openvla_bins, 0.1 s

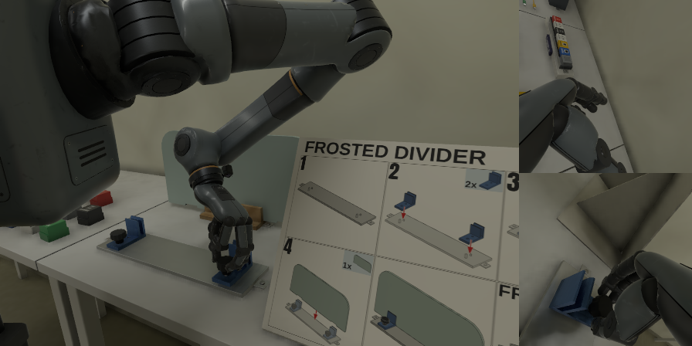R -61 156 608, -13 99 6, 75 14 -65, 29, tips 15 24 123, 26 70 125, 6 70 125, -14 42 57. L -445 -234 849, 79 19 58, 61 -23 -76, 96, tips 17 13 122, 29 -106 123, 6 -107 125, -18 -107 121. Base. Camera 363, -5 -96 -28

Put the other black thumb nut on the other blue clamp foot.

129 128 127 132 125 124 110 128 124 128 128 132 128 128 132 128 128 128 131 128 128 128 128 128 128 255 128 128 128 128 128 128 128 128 128 128 128 128 128 128 128
